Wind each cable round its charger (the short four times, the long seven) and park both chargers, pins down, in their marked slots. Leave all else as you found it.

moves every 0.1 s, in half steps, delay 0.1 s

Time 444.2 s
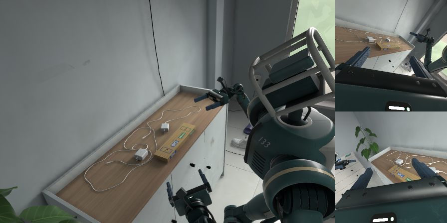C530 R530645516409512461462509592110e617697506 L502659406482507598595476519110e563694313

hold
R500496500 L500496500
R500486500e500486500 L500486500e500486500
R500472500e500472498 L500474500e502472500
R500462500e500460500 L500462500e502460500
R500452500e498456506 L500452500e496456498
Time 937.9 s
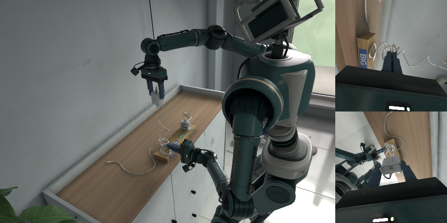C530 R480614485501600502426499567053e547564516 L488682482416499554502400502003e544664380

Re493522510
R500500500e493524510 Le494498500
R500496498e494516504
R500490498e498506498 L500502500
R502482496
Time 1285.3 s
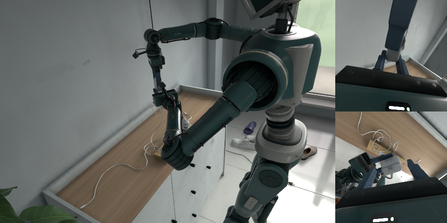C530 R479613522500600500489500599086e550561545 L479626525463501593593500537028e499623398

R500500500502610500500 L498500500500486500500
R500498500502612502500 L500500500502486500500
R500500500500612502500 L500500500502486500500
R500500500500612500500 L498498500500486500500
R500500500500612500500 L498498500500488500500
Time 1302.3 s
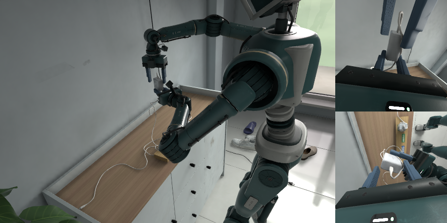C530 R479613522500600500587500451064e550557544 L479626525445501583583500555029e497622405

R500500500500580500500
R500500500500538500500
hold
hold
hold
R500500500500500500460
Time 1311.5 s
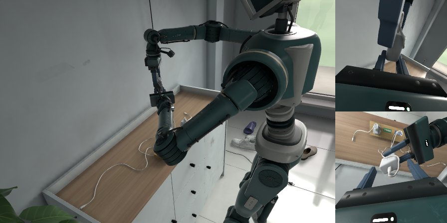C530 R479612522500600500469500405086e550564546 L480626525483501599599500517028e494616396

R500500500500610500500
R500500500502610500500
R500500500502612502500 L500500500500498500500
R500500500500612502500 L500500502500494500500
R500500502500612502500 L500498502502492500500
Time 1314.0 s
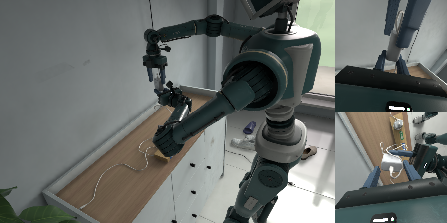C530 R479613522500600500574500433064e550557544 L479626525445501583583500555028e492616406

R500498498500534500500
R500500500
hold
hold
hold
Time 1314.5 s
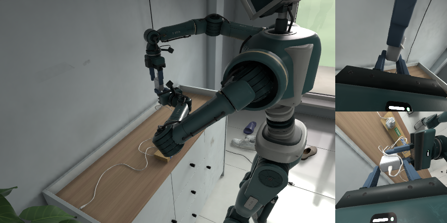C530 R479612522500600500556500417064e550556544 L479626525445501584584500555028e492616406

hold
R500500500500500500460
R500500500500500500460
R500500500500500500460
R500500502500500500460
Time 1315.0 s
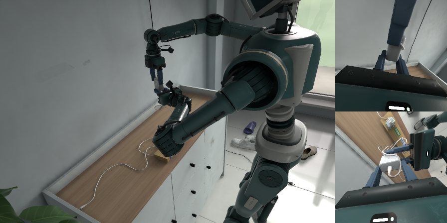C530 R479612521500600500556500417053e550556544 L479626525445501583583500555028e492616406

R500500500500500500460
R500500500500500500460
R500500500502500500460
hold
hold
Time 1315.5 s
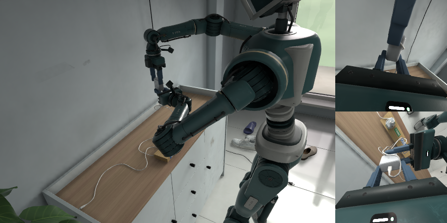C530 R479612521500600500556500417052e550556544 L479626525445501583583500555028e492616406

hold
hold
hold
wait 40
L500500500500500500524
hold
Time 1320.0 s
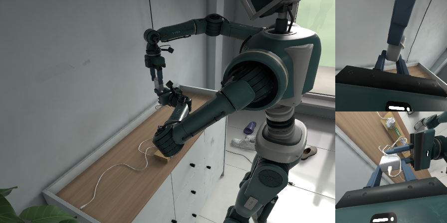C530 R479612521500600500556500417051e550556543 L479626525445501583583500555028e492616406

hold
R500500500
L500500500
hold
L500500500500500500512
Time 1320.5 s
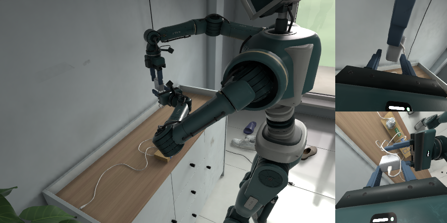C530 R479613522500600500556500417051e550556543 L479626525445501583583500555052e492616406

L507500490
L517500475
L528500458
L533500448e503494456
R500498500498466500500 L527500446500510502500
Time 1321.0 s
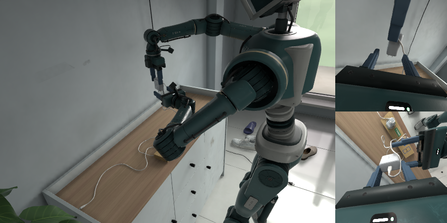C530 R479613522500600500556500417051e550556543 L484626519445501584584500555064e493617402

R500500500498422500500 L513500451500524502500
R500500500500396500500 L502500458500532500500
R500500500500388500500 L494500464502536500500
R500498500500388500500 L492500470500536502500
R500500500500388500500 L491502474498532502500
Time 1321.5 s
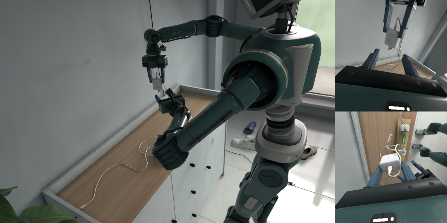C530 R479613522500600500598500482051e550558544 L485626507467500594594500533064e494609384

R500500500500390498500 L493500480500524500500
R500498500500390498500 L493504484500516500500
R500498500498388498500 L495502490500508500500
R500500500498388500500
R500500502498388500500
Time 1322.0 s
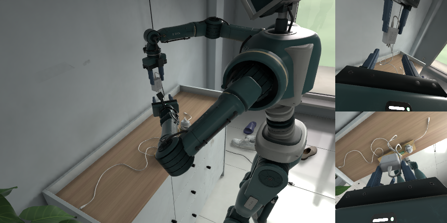C530 R479612521500600500565500576052e550560545 L484626502483500599599500517064e497607376

R500500500500388500500 L502500502500500500500
R500498500500388500500
R500498500500388500500 L500500500
R500500500500388498500
R500500500500388498500
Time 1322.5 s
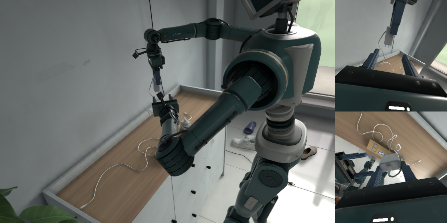C530 R479613522500600500457500590052e550562545 L484626503483500599599500517064e497607376

R500500500498388500500
R500500500498390500500
R500498500500390500500
R500498498500388498500
R500498500500388498500
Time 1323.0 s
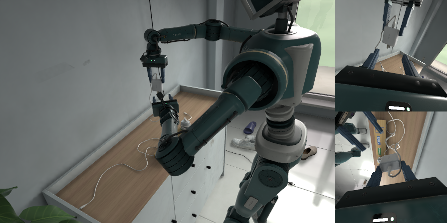C530 R479612522500600500402500519052e550563546 L484626503483500599599500517064e497607376

R500500500500388500500
R500500500500388500500
R500500500500388498500
R500500500500388498500
R500500498498388498500
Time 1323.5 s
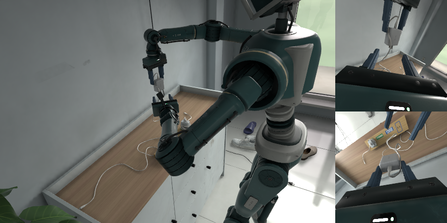C530 R479613522500600500435500424052e550564545 L484626503483500599599500517064e497607376

R500498500498388498500
R500498500500390500500
R500500500500422500500
R500500500500466500500
hold
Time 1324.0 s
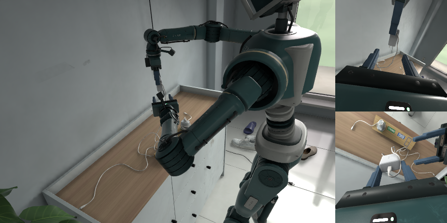C530 R479613522500600500516500401052e550565545 L484626503483500599599500517064e497607376

hold
hold
hold
hold
R500498502
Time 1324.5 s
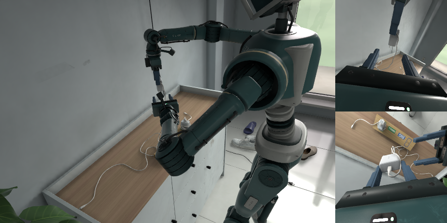C530 R479613522500600500517500401052e550565545 L484626503483500599599500517064e497607376

hold
hold
hold
hold
hold
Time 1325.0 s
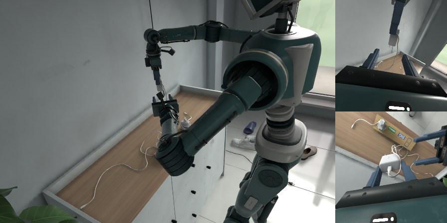C530 R479612522500600500517500401052e550565546 L484626503483500599599500517064e497607376

hold
hold
hold
hold
hold
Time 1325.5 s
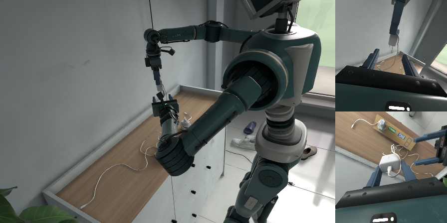C530 R479612522500600500517500401052e550565546 L484626503483500599599500517064e497607376

hold
hold
hold
hold
hold
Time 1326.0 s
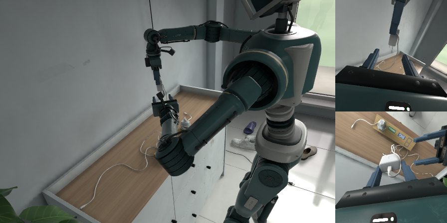C530 R479613522500600500517500401052e550565546 L484626503483500599599500517064e497607376

hold
hold
hold
hold
hold
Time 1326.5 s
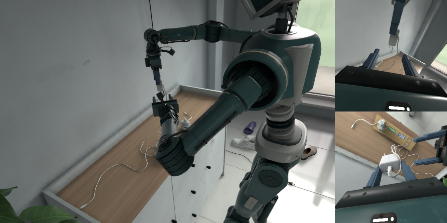C530 R479613522500600500517500401052e550565546 L484626503483500599599500517064e497607376

hold
hold
hold
hold
hold
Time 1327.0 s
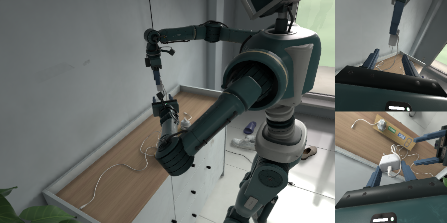C530 R479613522500600500517500401052e550565546 L484626503483500599599500517064e497607376

hold
hold
hold
hold
hold
hold
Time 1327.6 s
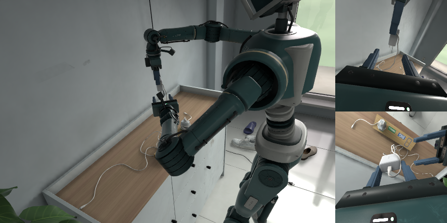C530 R479613522500600500517500401052e550565546 L484626503483500599599500517064e497607376

hold
hold
hold
hold
hold
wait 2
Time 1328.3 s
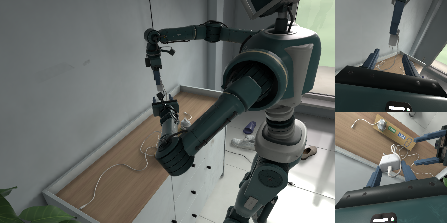C530 R479613522500600500517500401052e550565546 L484626503483500599599500517064e497607376

hold
hold
hold
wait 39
L500518496490500499480
L502536492478498495500e490478499
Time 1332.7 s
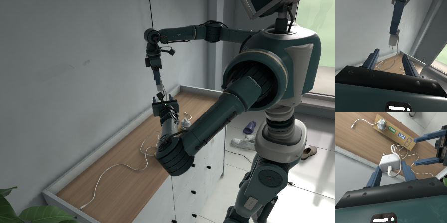C530 R479613522500600500517500401052e550565546 L484627503483501599599500517064e497607376

L505554490470498494500e472452506
L503566486463496492500e463438518
L503576484457496490500
L503580482455496491500
L503582484455496491500
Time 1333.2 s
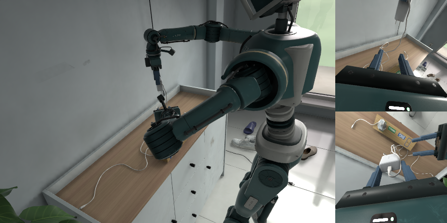C530 R479612522500600500517500401052e550565546 L484646498481538591598499520044e488591381

L501582488453496489493
L500584502455498489500
L497586514457498490500
L497582524461498492500
L496572532465500492500
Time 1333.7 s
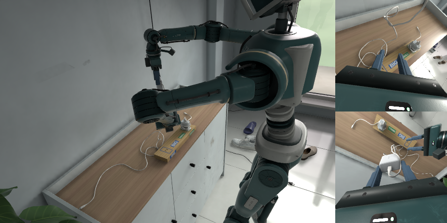C530 R479612522500600500517500401052e550565546 L483666499483568571597500523037e480580400

L496564532469500492500e503480620
L496554528474500493500e509492596
L499544520480500495500
L499530514486498497500
L499512510
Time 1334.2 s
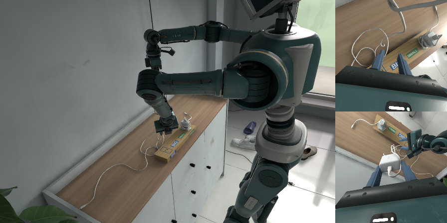C530 R479613522500600500517500401052e550565546 L482680506487584553597500523037e481576429

hold
hold
hold
hold
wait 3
L494504502500500500495e500508500
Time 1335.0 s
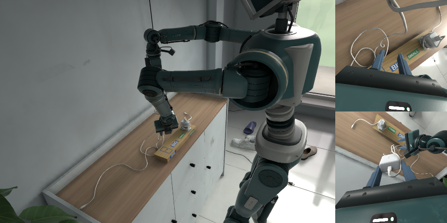C530 R479613522500600500517500401052e550565546 L482681507487585551597500524037e482575433

L486510507e500514500
L483518511e502522506
L485524515
L489526517
L495526514
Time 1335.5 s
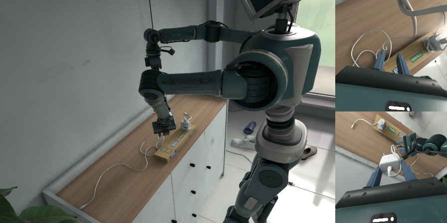C530 R479612522500600500517500401052e550565545 L478686509487585551597500523032e483580436

L497518510
L498512508
hold
L500502500
hold
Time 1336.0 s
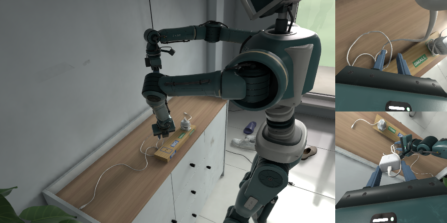C530 R479613522500600500517500401052e550565546 L478690512487585551597500523032e484583438

L500500500500500500468
hold
hold
hold
hold
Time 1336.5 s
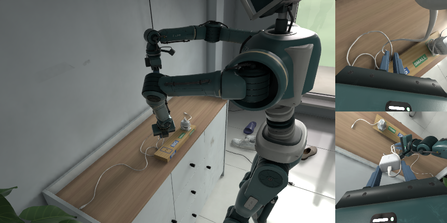C530 R479612522500600500517500401052e550565546 L477690512487585551597500523008e484583438

hold
hold
hold
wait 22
R506496504496502500500 L492486498
R515490509490506503500 L484472495
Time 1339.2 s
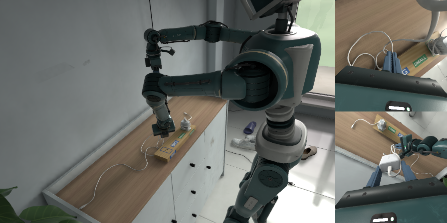C530 R479612522500600500517500401052e550565546 L477689512487585551597500523002e484582438

R521486515486508505500 L477456491
R525484519484510505500 L475448487500498498500e493448486
R527482520482510505500 L467448480502490494500e493452476
R529482520480510505500 L462456472504482492500e490466463
R527482520480510505500 L458468462503470488500e487484445
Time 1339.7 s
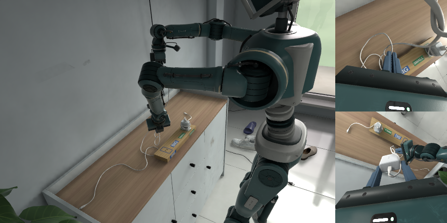C530 R485608527495599486509487401052e559566560 L470677508487585551596497529002e482570433

R525480521480510505500 L457478456505460484500e486500431
R527482520482510505500 L455486452507456480500e488514423
R527480520482510505500 L455488450507454480500e489528416
R527480520482510505500 L455490450507452480500e497530416
R527482520480510505500 L455490446507452480500e501532420
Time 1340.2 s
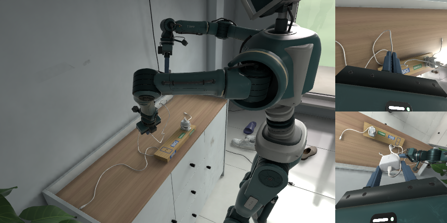C530 R492603532487595470501470405052e571568571 L459672495481585550576480562002e479574412

R525482521480510505500 L453490447507452480500e506534426
R525480521482510505500 L455490448509452479500e508530435
R527480522482510505500 L455494446509450479500e511520443
R527480522482510505500 L457496446509448481500e511512451
R525480523482510505500 L459498444511448483500e511506455
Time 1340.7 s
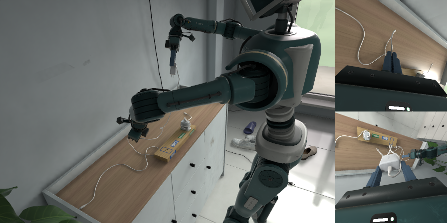C530 R499599537480588457495455411052e580571577 L448670482476585547540464585002e481580398

R525480521480510505500 L461500444513446483500
R525478521480510505500 L461500444515446483500
R527480522482510505500 L461502442515444485500
R527480522482510505500 L463504442515444485500
R525480521482510505500e545502513 L463504442515444485500
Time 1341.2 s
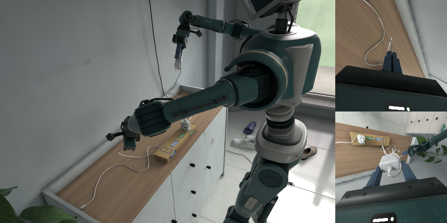C530 R507593544470577444489439422052e595575584 L437670465464583542483450585002e485584384

R525478523480510505500 L461504440515442485500
R525480523482508505500 L465504442515444487500
R523482521484508505500 L467504448513450487500
R519482517486508505500 L471504454511456489500
R515488513488506503500 L478504465508468492500
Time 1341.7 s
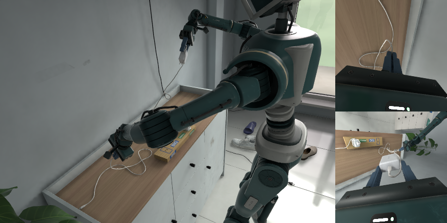C530 R513588550461566436486427433052e605576586 L428671451456583534442445560002e488586379

R511492509492504502500 L485502475506478494500
R506496506 L493500488504488498500
R502498502 L498500496
L500500500500500500500
hold
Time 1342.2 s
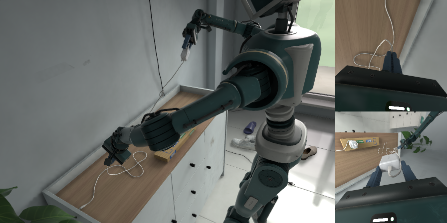C530 R515586552458562434485423438052e609577587 L425672445453583529430445545002e489587377

hold
hold
hold
hold
hold
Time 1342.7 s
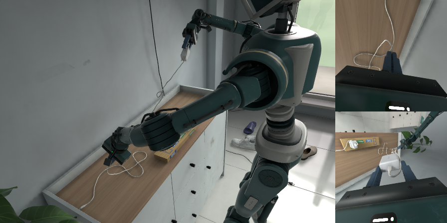C530 R515586552458562434485423437052e609577587 L425672445453583529430445545002e489587377

R500500500498500500500
hold
hold
hold
hold
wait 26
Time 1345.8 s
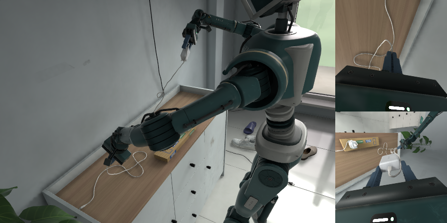C530 R515586552458562433485423438052e609578587 L425672445453583529430445545002e489587377

hold
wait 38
R502498502482526471500
R504496504465554444500
R504496504458564432500
R504496504458564432500 L500500500
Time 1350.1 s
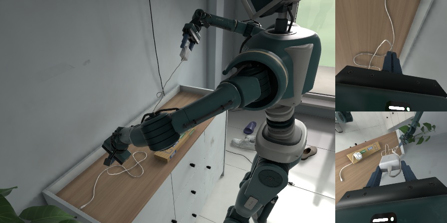C530 R516585552458562433444425466052e610576587 L425672445453583529430445545002e489587377

R502496506458564430500e508480502
R504496506458564432500
R504496506458564434500
R504496504456564432500
R504496504456562432500
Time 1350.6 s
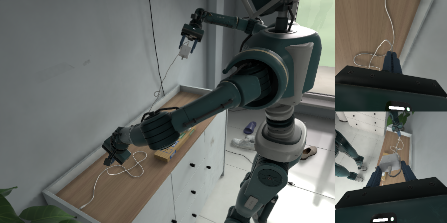C530 R517584554458562433410476535052e612571587 L425672445453583529430445545002e489586378

R504496504458564432500e510480499
R504496504458564432500
R504496504458564432500
R502496506458564432500
R502496506458564430500
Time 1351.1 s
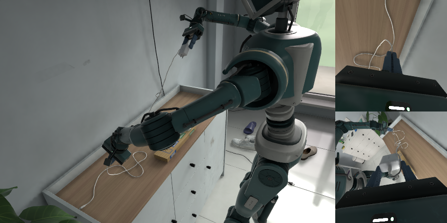C530 R518584555458562434446541573052e614568587 L425672445453583529430445545002e489586377

R504496506456564430500e506478498
R504496504458564432500
R504494504458564432500
R504496504458564432500
R504498506458566430500
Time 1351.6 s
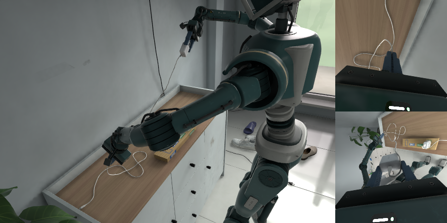C530 R519583556458562433529579555052e615563586 L425672445453583529430445545002e489587377

R504496506458564432500
R502496504458564432500
R502496504458564432500e504478496
R504496504456564430500
R504494506456564430500
